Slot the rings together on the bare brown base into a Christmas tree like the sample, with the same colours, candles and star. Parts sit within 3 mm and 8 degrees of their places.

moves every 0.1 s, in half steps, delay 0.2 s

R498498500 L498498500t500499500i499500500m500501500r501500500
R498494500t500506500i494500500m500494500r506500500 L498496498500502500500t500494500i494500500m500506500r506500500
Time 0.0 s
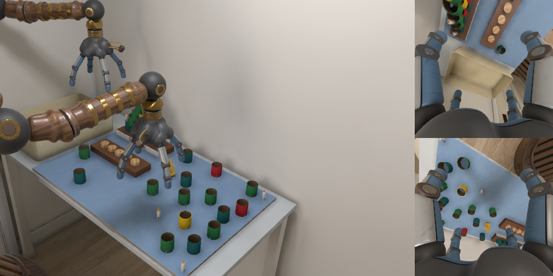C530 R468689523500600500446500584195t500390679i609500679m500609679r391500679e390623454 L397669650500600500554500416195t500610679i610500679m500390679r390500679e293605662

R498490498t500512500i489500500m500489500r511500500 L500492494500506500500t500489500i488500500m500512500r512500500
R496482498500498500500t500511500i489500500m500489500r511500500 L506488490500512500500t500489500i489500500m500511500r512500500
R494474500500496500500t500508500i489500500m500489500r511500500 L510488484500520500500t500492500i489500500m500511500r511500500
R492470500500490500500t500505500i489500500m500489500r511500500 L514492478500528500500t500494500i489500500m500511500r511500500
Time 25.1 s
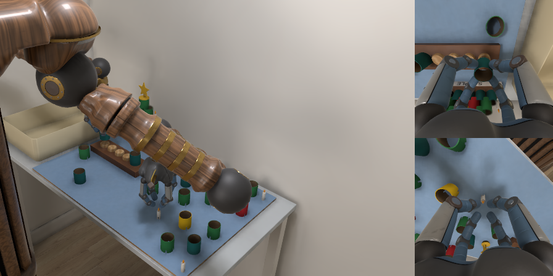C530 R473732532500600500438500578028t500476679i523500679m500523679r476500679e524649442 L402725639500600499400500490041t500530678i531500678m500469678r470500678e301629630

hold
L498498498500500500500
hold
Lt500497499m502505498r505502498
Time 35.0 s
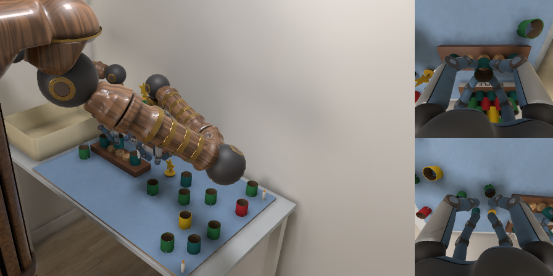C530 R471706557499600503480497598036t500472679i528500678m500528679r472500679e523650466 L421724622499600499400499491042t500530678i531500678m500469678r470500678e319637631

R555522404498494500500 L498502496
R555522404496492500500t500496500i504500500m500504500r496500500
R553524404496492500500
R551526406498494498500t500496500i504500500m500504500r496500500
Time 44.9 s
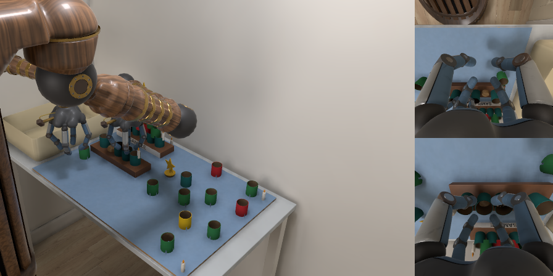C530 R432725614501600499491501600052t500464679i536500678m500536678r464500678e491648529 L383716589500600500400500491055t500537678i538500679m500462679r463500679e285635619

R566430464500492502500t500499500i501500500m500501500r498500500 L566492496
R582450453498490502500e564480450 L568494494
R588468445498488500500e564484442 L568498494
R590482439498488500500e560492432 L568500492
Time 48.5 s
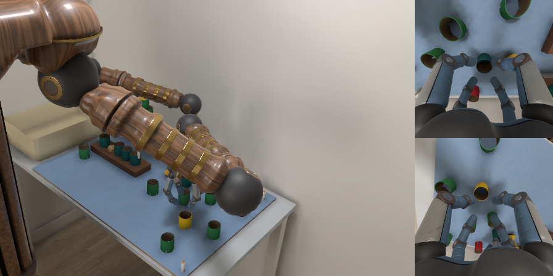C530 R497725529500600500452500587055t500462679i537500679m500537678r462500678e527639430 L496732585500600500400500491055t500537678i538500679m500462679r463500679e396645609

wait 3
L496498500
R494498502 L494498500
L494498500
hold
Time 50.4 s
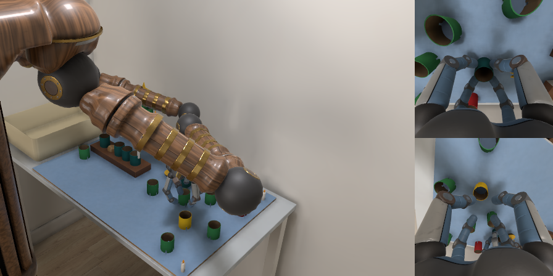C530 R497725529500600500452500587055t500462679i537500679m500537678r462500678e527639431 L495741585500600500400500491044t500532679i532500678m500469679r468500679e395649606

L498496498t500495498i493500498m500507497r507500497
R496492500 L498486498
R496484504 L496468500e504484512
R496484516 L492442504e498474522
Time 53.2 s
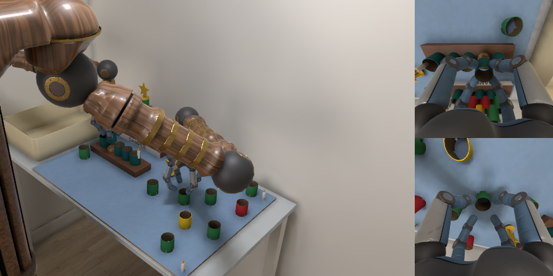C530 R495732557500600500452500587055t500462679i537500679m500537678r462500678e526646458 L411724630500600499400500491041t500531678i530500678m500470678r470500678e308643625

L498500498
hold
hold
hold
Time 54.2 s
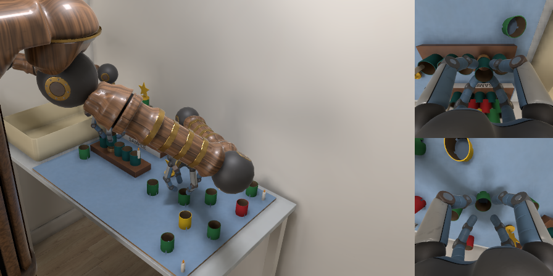C530 R495732557500600500452500587055t500462679i537500679m500537678r462500678e526646458 L412726630500600500400500491041t500531678i530500678m500470678r470500678e308644625

hold
L500500498
R500510498 L500506498
R502522498 L500512500498500500500
R502526498 L500514500
R500526498t500502500i498500500m500498500r502500500 L500514498
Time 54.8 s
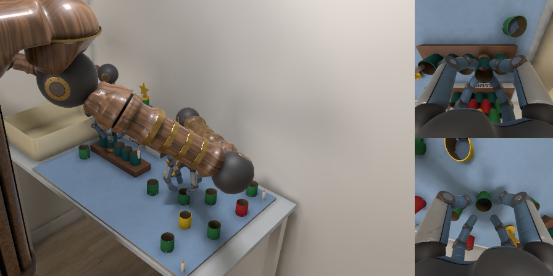C530 R495734556500600500452500587055t500462679i537500679m500537678r462500678e526647458 L412727630500600500400500491041t500531678i530500678m500470678r470500678e308645625

R500524498t500504500i496500500m500496500r504500500 L500516498
R498520498t500504500i496500500 L498518498t500497499i495500497m500505498r504499498
R498514498t500504500i496500500m500496500r504500500 L498516498t500499499i498500499m500502499r502500499e504502500
R500508498t500503500i496500500m500497500r504500500 L498516498t500501500i501500500m500499500r499500500
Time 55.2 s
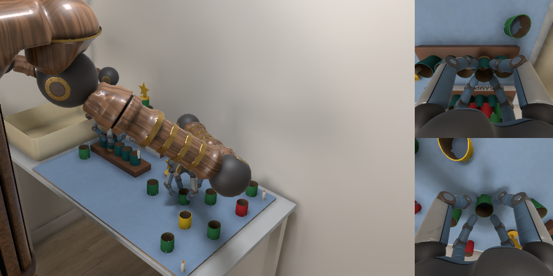C530 R496740557500600500452500587050t500465679i535500679m500535678r464500678e524650458 L412731630500600499400500491041t500531678i530500678m500470678r470500678e309646624

R500502500t500502499i497500499m500497499r503500499 L498516498t500502500i501500500m500499500r498500500
Rt500505498i493500497m500493497r507500497 L498510500t500502500i502500500m500498500r498500500
Lt500503500i502500500m500498500r498500500
R498496498r505500498 L500496498t500503500i503500500m500497500r497500500
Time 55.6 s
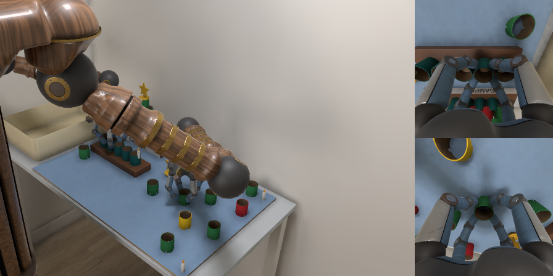C530 R495742557500600500452500587044t500468678i531500678m500532678r468500678e524650458 L412734630500600499400500491044t500532678i532500678m500469679r468500678e309647623

R498484498t500503499 L500484496i503500500m500496500r496500500
R498468500 L496470496t500502500m500496500
R486446512500504500500 L482450490t500502501i502500501r498500501
R468428526500506500500e510482536 L466436480
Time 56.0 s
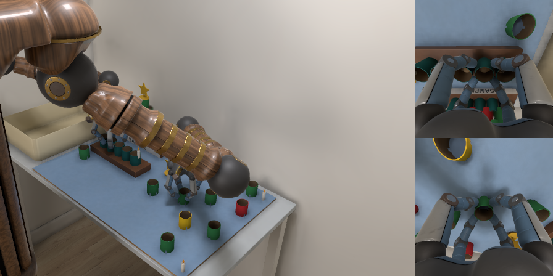C530 R495740557500600500452500587042t500469678i530500678m500531678r469500678e524650458 L412733630500600499400500491050t500535678i535500678m500466678r465500678e309647624

R452424540500510500500e504484558 L442444468
R440430552500512500500e495492574 L422458457500500500500t500497500i497500500m500502500r502500500
R432438560500514500500 L412470451t500495500i495500500m500504500r505500500
R428444561500514500500 L408480447t500492500i492500500m500507500r508500500e416482467
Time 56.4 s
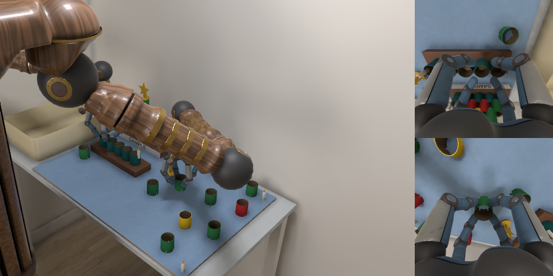C530 R489726562500600500456500590041t500469678i530500678m500530678r469500678e526646465 L405721626500600499400500491055t500537679i537500679m500463679r463500679e301642623

R428450561500512500500 L406490445t500489500i489500500m500511500r512500500
R428454563500512500500 L408494445t500498499i497500499m500503499r503500499
R426458563500514500500e467492596 L412498447t500495498i491500497m500508497r508500497
R426462565502514500500e465488594 L416504449500500502500t500495500i495500500m500504500r504500500
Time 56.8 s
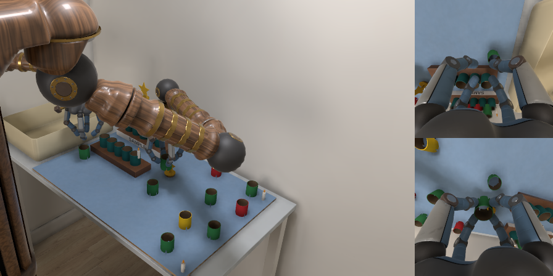C530 R474714576500600500465500594041t500469678i530500678m500530678r469500678e522646484 L385717615501600500400501490039t500528679i529500679m500470679r471500679e281639615

R426466567502514500500e459490592 L428510457t500490501i491500501m500509501r509500501
R424472565502514500500e451492590 L446514466t500494501i497500501m500508502r508500501
R424480567502516500500e445492588 L468516478t500495500i495500500m500504500r505500500
R424492567502516502500e441494582 L486516490t500499499i498500499r502500499
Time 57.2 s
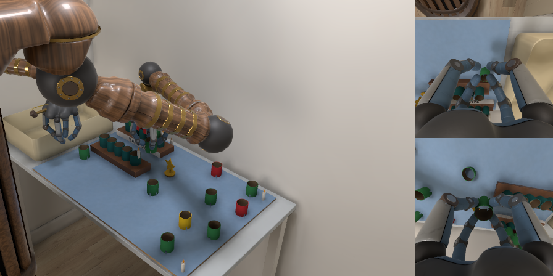C530 R455705593500600499477501597041t500469678i530500678m500530678r469500678e511644510 L365718604501600500400501490022t500520679i520500679m500478679r479500679e261634601

R432514560502514502500e444502566 Lt500496498i493500497m500505497r505500497
R446534548502512500500 Lt500499500i498500500m500502500r501500500
R468552528 Lt500499499i498500499m500502499r502500499
R486556510504502500500 L500498496t500497498i495500497m500505497r505500497
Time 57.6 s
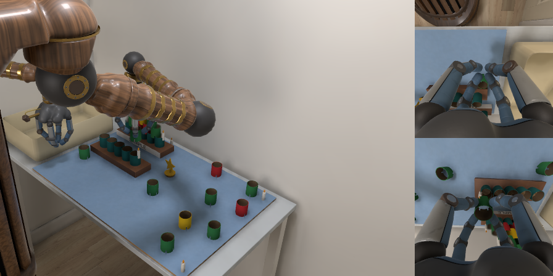C530 R439705608500600499489501599041t500469678i530500678m500530678r469500678e499644525 L363721603500600500400500491013t500516678i515500677m500483678r485500677e260635599

R496546498 Lt500496498r506500497
R502530496 Lm500504498
hold
R502502498 L500500498t500501501i501500501m500499501r499500501
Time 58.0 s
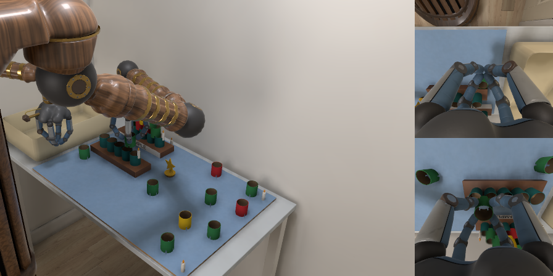C530 R435715611500600500491500600041t500469678i530500678m500530678r469500678e495647525 L362721603500600500400500491007t500513676i512500676m500487676r488500676e260635599

hold
hold
Lt500502501i503500502m500498502r496500502
hold
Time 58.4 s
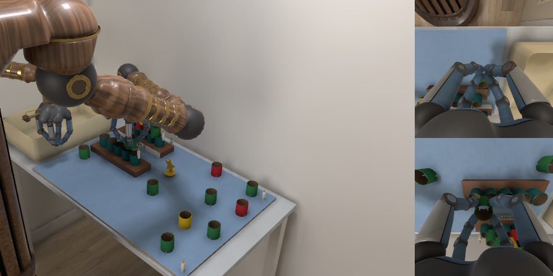C530 R436717611500600500490500600041t500469678i530500678m500530678r469500678e495648524 L362721603500600500400500490010t500514678i514500677m500485677r487500677e260635599

Lt500502501
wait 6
R500508496498500500500
R500516496498498500500
R500518498e496498504
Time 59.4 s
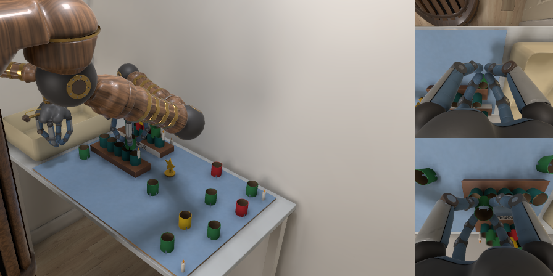C530 R436718611500600500490500600041t500469678i530500678m500530678r469500678e495649525 L363721603500600500400500491013t500516679i516500678m500484679r484500679e260635599

R502514498
R500514496500500500500
R500514496i496499499m500497499r503500499
R500512498t500501500i499500500m500499500r501500500
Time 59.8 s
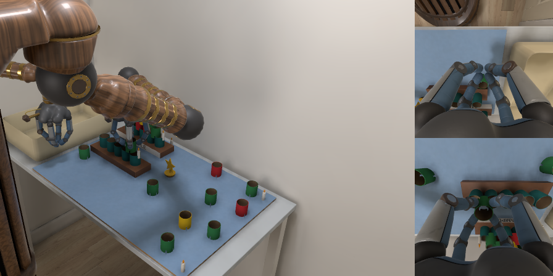C530 R436722610500600499490501599041t500469678i530500678m500530678r469500678e494649525 L363721603500600500400500491013t500516679i516500678m500484679r484500679e260634599

R500510498t500499500i501500500m500501500r499500500
R500508498t500499500i501500500m500501500r499500500
R502504498t500498500i502500500m500502500r498500500
Rt500497500i503500500m500503500r497500500
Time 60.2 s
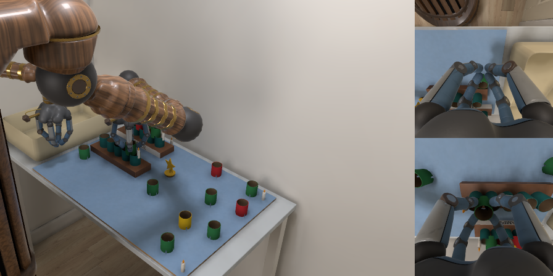C530 R436724611500600499490501599044t500468678i532500678m500532678r468499678e493650524 L363721603500600500400500491013t500516679i516500678m500484679r484500679e260634599

R500498496
R500486496t500497500i503500500m500502500
R502470496m500502500r498500500
R514448490500504500500i502500501m500502501r498500501
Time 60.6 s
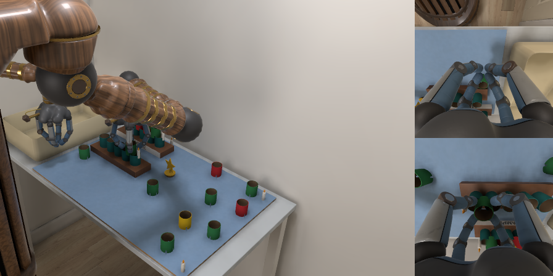C530 R436724610500600499490501599049t500465678i534500678m500534678r465499678e494650524 L363721603500600500400500491013t500516679i516500678m500484679r484500679e260634599

R528436482500510500500m500502501e528480490
R552444468500518500500t500499501e540486472
R572462455500526500500i501500500m500502500r499500500e546498452
R582480451500528500500t500499500
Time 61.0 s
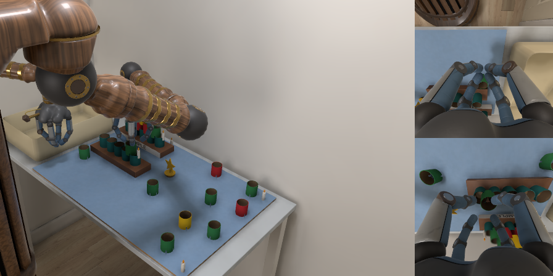C530 R440713608500600500495500600053t500464678i537500679m500536679r463499679e498647523 L362721603500600500400500491013t500516679i516500678m500484679r484500679e260634599

R586492449498528500500m500501500
R586498447498528500500
R588502449498528500500e534512430
R588508449498528500500e530510430
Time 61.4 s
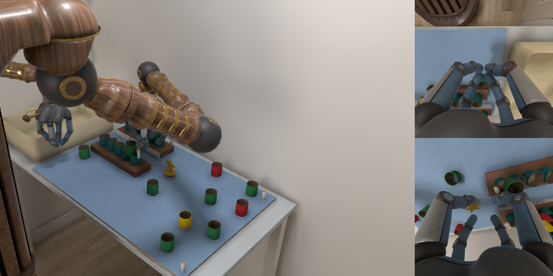C530 R461709596500600500519500598056t500462679i537500679m500538679r463499679e510651504 L363721603500600500400500491013t500516679i516500678m500484679r484500679e260634599

R588510447500528498500e527510428
R588512447500526498500e523512428
R588512447500526500500e518510432
R586514447498526500500
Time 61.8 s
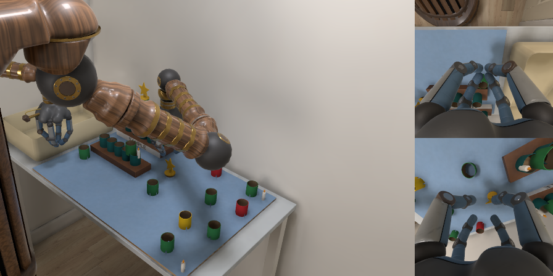C530 R481712585500600500539500592056t500462679i537500679m500538679r463499679e516653487 L363721603500600500400500490013t500516679i516500678m500484679r484500679e260634599

R586516449498526500500
R588518449500526498500
R588518449500526498500e508504440
R586518447500526500500e508500444
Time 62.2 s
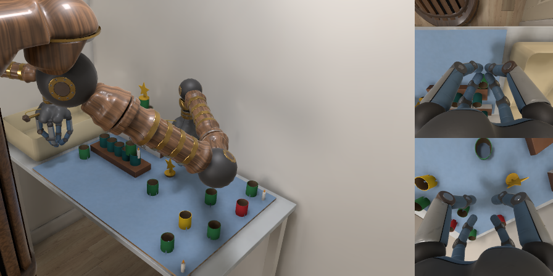C530 R500715574500600500557500582056t500462679i537500679m500538679r463499679e518656471 L363721603500600500400500491013t500516679i516500678m500484679r484500679e260634599

R586518449500526500500
R586520449500526498500
R586522449500526498500
R584524449500528500500e498502460
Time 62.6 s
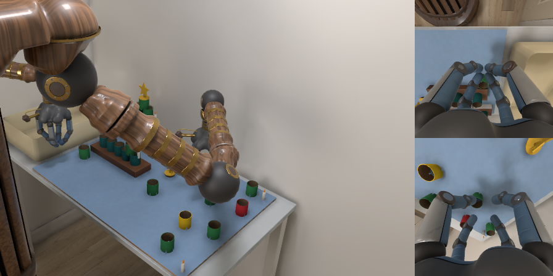C530 R519720563500600500572500569056t500462679i537500679m500538679r463499679e518658459 L363721603500600500400500490013t500516679i516500678m500484679r484500679e260634599

R584524451500528500500e500498466
R582524453500526498500e498500470
R576524455500526498500e496504476
R564524460500524498500e496504482
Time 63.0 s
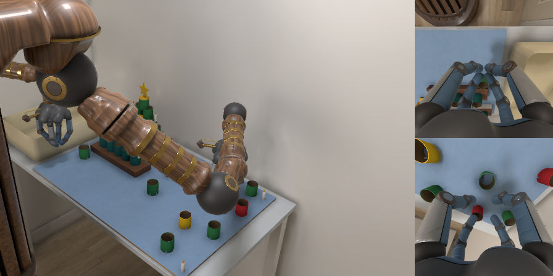C530 R536725553499600500584501555056t500462679i537500679m500538679r463499679e518658451 L363721602500600500400500490013t500516679i516500678m500484679r484500679e260634599

R548522470500518498500e496504490
R528520482500510498500e496502496
R512516490
R502508496
